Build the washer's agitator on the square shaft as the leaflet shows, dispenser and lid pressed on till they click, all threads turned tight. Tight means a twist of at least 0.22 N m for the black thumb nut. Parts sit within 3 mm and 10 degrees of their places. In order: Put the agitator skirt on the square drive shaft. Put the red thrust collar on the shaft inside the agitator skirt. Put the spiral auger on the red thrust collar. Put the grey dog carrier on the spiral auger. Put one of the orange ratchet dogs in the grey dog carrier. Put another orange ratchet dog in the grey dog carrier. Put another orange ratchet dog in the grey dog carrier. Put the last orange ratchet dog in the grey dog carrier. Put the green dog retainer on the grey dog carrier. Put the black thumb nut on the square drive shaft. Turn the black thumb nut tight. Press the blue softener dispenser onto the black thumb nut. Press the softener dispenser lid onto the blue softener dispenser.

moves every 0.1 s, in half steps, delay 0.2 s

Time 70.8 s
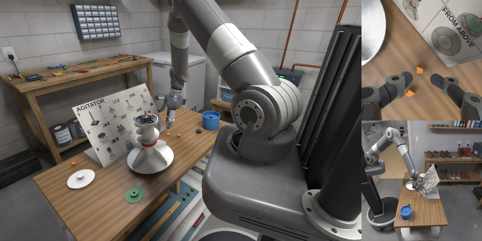C529 R481631472475597500488497599029t500473676i530625657m500525678r470623659e503488409

hold
hold
hold
R498512499
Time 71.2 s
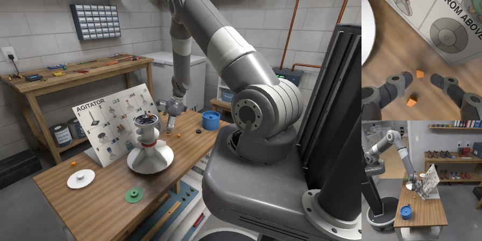C529 R481637472472596502496497600029t500473676i530625657m500525678r470623659e504491412

R498526499
R500532500
R500530500t500503500m500496500r500502498
R498524499t500504500m500495500
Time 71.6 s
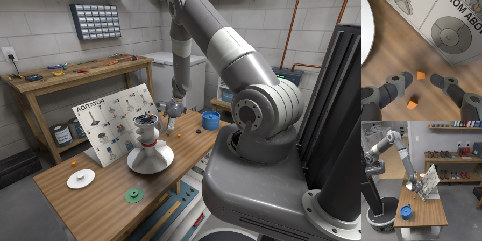C529 R480641472472596502495497600029t500473676i530625657m500525678r470623659e504494414

R500518500t500504500m500495500
R502510501t500504500m500495500
Rt500504500m500495500
R500504500m500495500
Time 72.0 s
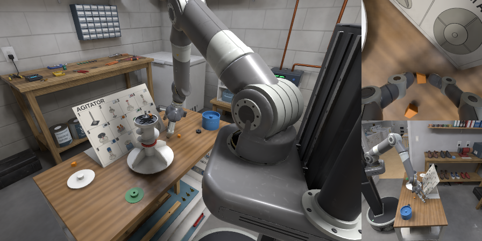C529 R480645472472596502495497600020t500476675i530625657m500520678r470622659e504496416

Rt500504500m500495500
Rt500504500m500495500
Rt500503499i500499501m500494498r500502498
R499500502t500507497i500494505m500488494r500498501
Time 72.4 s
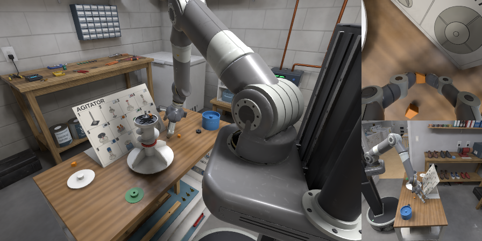C529 R480645471472596502495497600014t500478676i530625657m500515679r470622659e504496416

R499480502t500511496i500493506m500483492r500494505
R498452499500504500500t500509497i500492506m500487494r500493506e495468472
R497424491500510500500t500505498i500492506m500493497r500494504e492448454
R492410483500514500500i500492506m500494497r500495503e494436441
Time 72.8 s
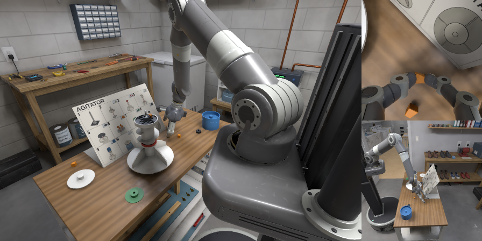C529 R480642472472596502496497600011t500479675i530619662m500513677r470615665e504493413

R490404476500518500500i500492505m500492497r500495503
R484404467500522500500t500506498i500492505m500489496r500493504
R479406459498524499500t500507497i500492505m500488495r500492505
R478408454498524499500t500509497i500492505m500486494r500493504
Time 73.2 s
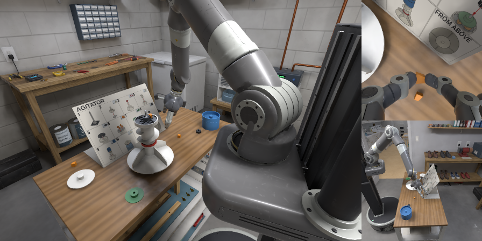C529 R479622468472596506509496600012t500479675i530609669m500514678r470609669e503478398

R476412450498526499500t500510496i500493504m500485493r500495503
R474416446498528499500
R471420442498528499500i500497501m500484494r500498501
R471426439498528499500i500498501
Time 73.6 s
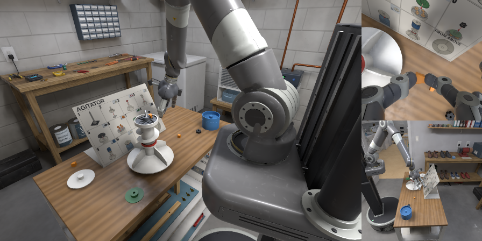C529 R474602457474596511529496596011t500480675i530600674m500514677r470600674e505465378

R470434437498526499500i500498501e542462427
R469438435498524499500i500497501r500499500e558464443
R469444435498524499500e560470451
R465452430498524499500m500484493r500498500e550478454
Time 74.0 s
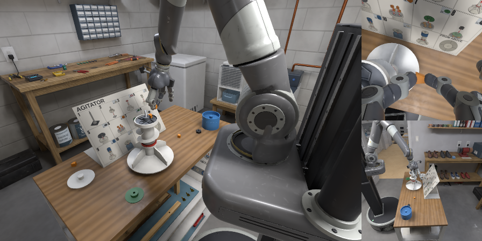C529 R467586444477596516548497588011t500480675i530597676m500514678r470599675e515456361

R465468433499524497500r500497501
R471488442499522497500
R479512457498518499500
R486534474500516500500
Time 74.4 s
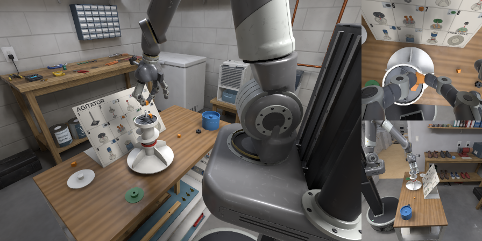C529 R460577429481596520564497577011t500480675i530595676m500514678r470596676e523452352

R492544487500512500500
R496544495
R501532498
hold
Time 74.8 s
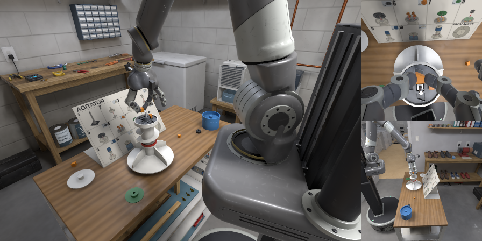C529 R457584424483596522572497570011t500480675i530595676m500514678r470595676e516454351

R500500500t500508497m500487494r500499500
Rt500505499i500499500m500492497
Rt500504499i500501500m500494498r500501500
R500502500i500502499
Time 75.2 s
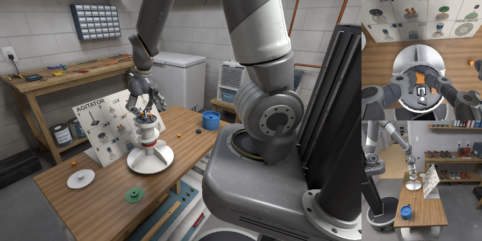C529 R457587424483596522571497570011t500480675i530595676m500514678r470594676e515455352

R501504503499496502500r500502499
R501508503501494503500i500502499
R501510503
R500510500
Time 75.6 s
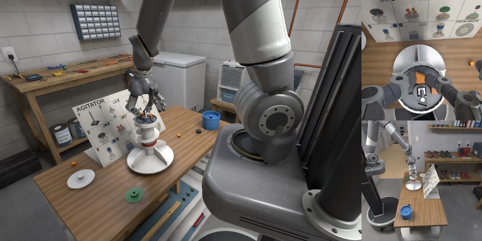C529 R457588425482596521570497571012t500479675i530596676m500514678r470596676e515455353

R501510498
R500508500
hold
Rm500492497
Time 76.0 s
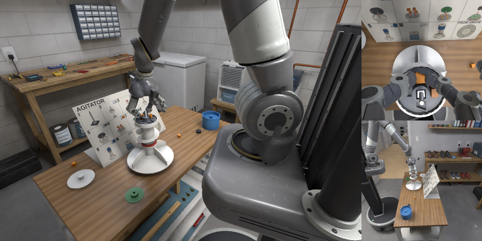C529 R457590425481596521570497572012t500479675i530597675m500514678r470597675e513455353

Rt500506498i500499500m500491496
R500502500t500507498i500498501m500489496r500499501
Rt500504499i500499500m500494498r500499500
R500500500t500499500i500501500m500500501r500500499
Rt500498500m500502500r500501500
Rt500497500m500503500r500501500
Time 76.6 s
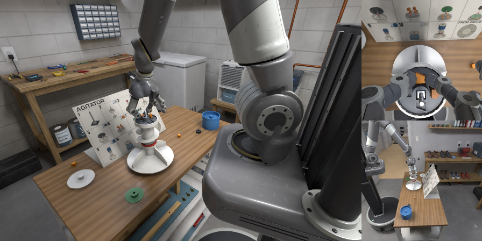C529 R457590425481596521569498572012t500479675i530596676m500515678r470595676e513455353

Rt500496500m500504499
Rt500494500i500508496m500507500r500507496
Rt500494501i500517490r500516491
Rt500494501i500516490r500520488
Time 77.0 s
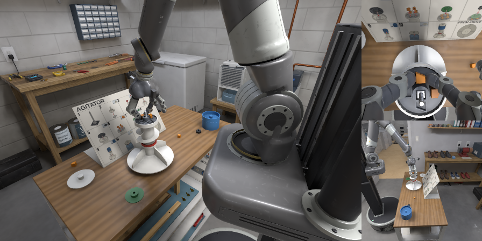C529 R457590425481596521570498572017t500477675i530597675m500517678r470597675e513455353

R500488500498500499500t500493501i500515489m500503500r500518488
R500468500t500493501i500512491r500512491
R506454506498506499500t500497501i500509493r500507494
R513454516497516498500t500503500i500505496
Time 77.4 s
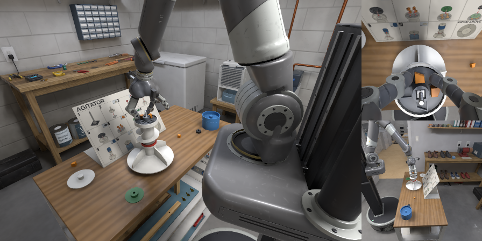C529 R457588425482596521570498572031t500470676i530617663m500524678r470619662e516454352

R523466530498524496500r500502498
R533482541496526495500t500504500i500501499
R542500552493528496500
R553518565493532496500
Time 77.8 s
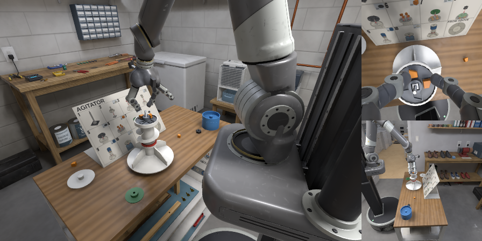C529 R461580428485597521577498564031t500470676i530624658m500525678r470624658e519453351

R556534567493534496500i500502498
R555546566493536496500i500502498
R554554563493538496500
R549562560493538496500
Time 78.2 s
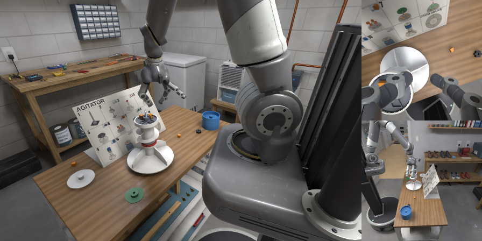C529 R473585443494598518592498540029t500473676i530623659m500525678r470624657e507459359

R547568556492538497500i500503497
R545572552494538498500
R540576548493538500500
R536582543493538500500
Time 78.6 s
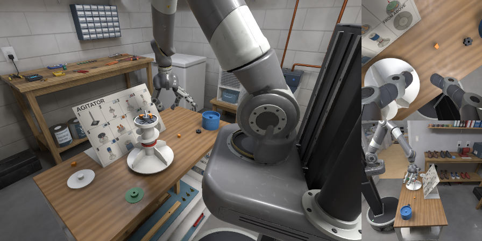C529 R483597454501599513599497515029t500473676i530623659m500525678r470624657e496467370

R531586536494536501500
R526588530494532501500
R519584522494530501500
R512576515496528502500
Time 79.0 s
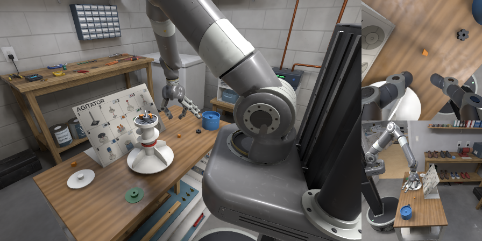C529 R492616464504600506599497486029t500473676i530623659m500525678r470624657e487481386

R507562507496526502500
R505548503496522502500
R501530503499516502500
R500512500
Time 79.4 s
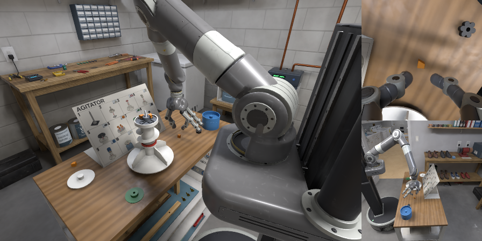C529 R495633467504600500593496464029t500473676i530623659m500525678r470624657e483495397

hold
hold
hold
R500512500
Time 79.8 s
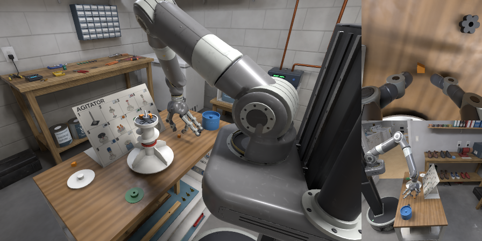C529 R495637468503600499591497458029t500473676i530623659m500525678r470624657e482498399

R502524501
R502530501
R500530500t500505500i500502498m500495500
R500526500500500500500t500506500
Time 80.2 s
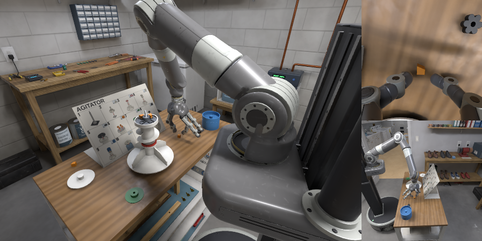C529 R495639468503600499591497458029t500473676i530623659m500525678r470624657e482500400

R500520500t500506500m500495500
R500510500t500506500m500495500
Rt500506500m500495500
Rt500506500m500495500
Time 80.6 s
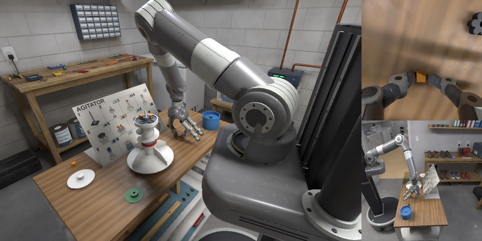C529 R495645468503600499591496458018t500478676i530622660m500520678r470624657e481504403

Rt500502499m500498499
Rt500505497i500502498m500491496r500497502
Rt500509496i500498502m500485494r500493506
R500498500t500511495i500494505m500482492r500492506
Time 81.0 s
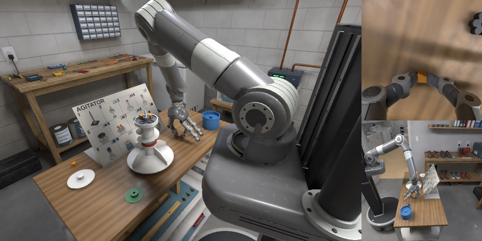C529 R495645468503600499591497458013t500481676i530621660m500518679r470624657e481504403

R500476500500498500500i500492506r500492506
R498452499500492500500t500511496i500492506m500483493r500492506
R496430492500478500500i500494505r500492505
R490418486500466500500i500493504r500492505
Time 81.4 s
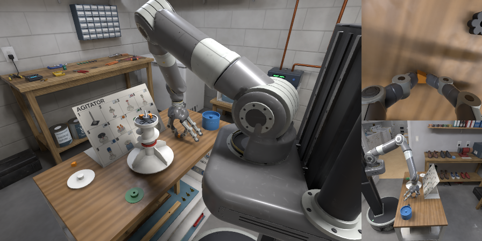C529 R495642468503600499591497459011t500482675i530614666m500516678r470615664e482500401

R485412480498456499500i500496503r500492505
R483412474498450499500r500492505
R479414471498444499500r500492504
R476416464498440499500r500492504
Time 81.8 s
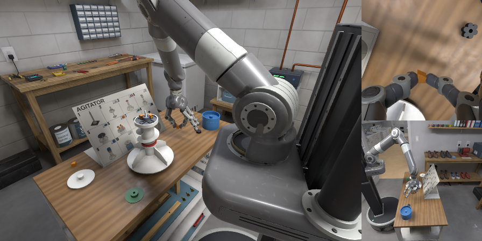C529 R493626465503600500598497482011t500482675i530605672m500516678r470606670e486489394

R472418462498436499500r500493503
R470418458498432499500
R470420455498428499500
R466424453498426499500
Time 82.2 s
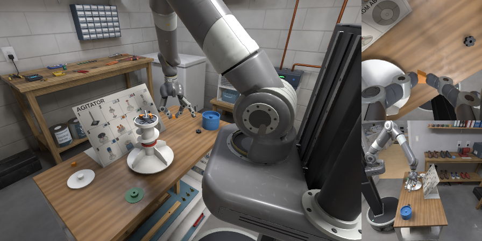C529 R487605457503600502594496534011t500482675i530607671m500516678r470596675e497470379

R466428450498426499500
R464430449498426499500
R461432447498426499500
R459434443498424499500
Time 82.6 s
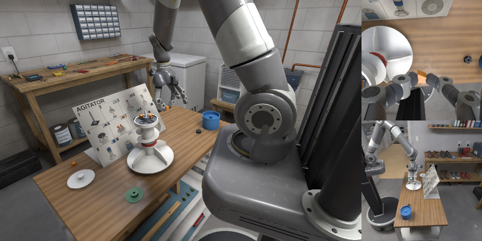C529 R480588446502600504560496580011t500482675i530608671m500516678r470595676e509460368

R456440439498426499500
R456448439498428499500
R458460440498430499500
R459474443498432499500
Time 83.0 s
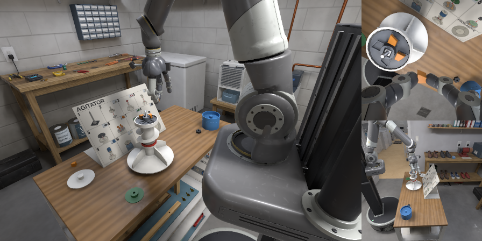C529 R470574433500600505506495600011t500482675i530608671m500516678r470595676e521454360

R464492449498436499500
R469510457497442501500
R476530467497446501500
R482546476500450500500
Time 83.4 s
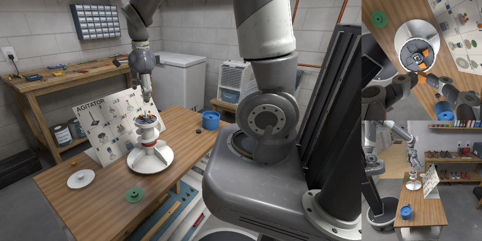C529 R461569421498600504456496589011t500482675i530608671m500516678r470595676e523453357

R488556485500456500500
R494560491499464502500
R499554497499480502500
R502540501
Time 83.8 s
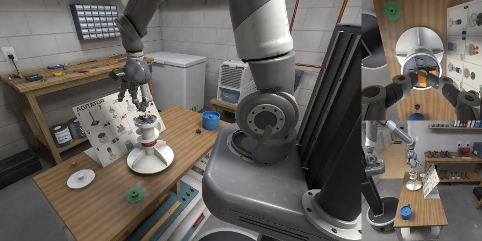C529 R458580416498600502426497567011t500482675i530608671m500516678r470595676e518455359

R500522500
hold
hold
hold
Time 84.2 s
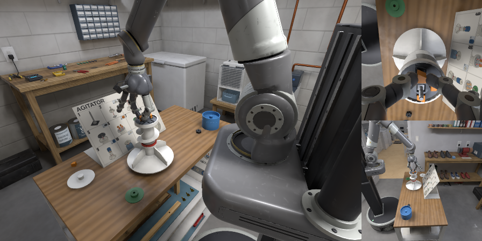C529 R458588416497600502422497563011t500482675i530608671m500516678r470595676e515456361

R501502498504498498500
R499506497508496496500
R497508498
R498508499
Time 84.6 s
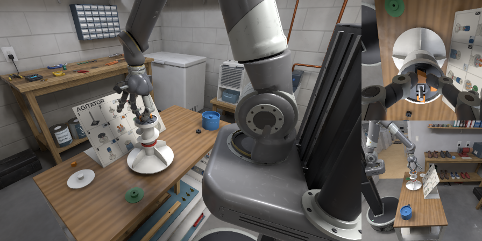C529 R458588416498600504422496562011t500482675i530608671m500516678r470595676e514456360

R502510501
R502510501
R500506500
hold
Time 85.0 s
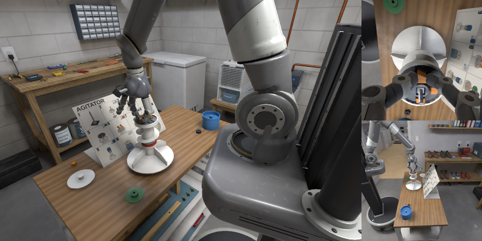C529 R458590416499600505421496562011t500482675i530608671m500516678r470595676e513457361

hold
R500500500t500505498m500491497
R500498500t500499500m500499500
Rt500498500m500501500
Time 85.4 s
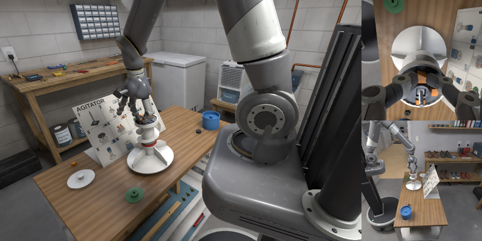C529 R458590416499600505421496562011t500482675i530608671m500516678r470595676e513457361

Rt500497500m500503500
Rt500497500m500504500
Rt500495500i500505497m500505500r500509496
Ri500511492r500516492
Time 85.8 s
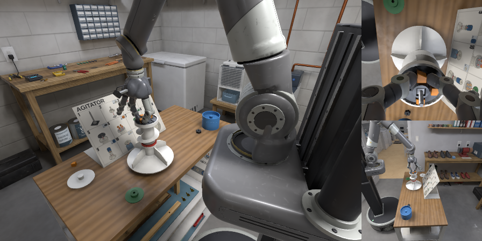C529 R458590416499600505421496562016t500479676i530608671m500519678r470595676e513456361

Rr500517491
R498498499t500497500i500506495m500503500r500516489
R498486492i500505495r500514489
R496474481500498500500t500498500i500507494r500511492
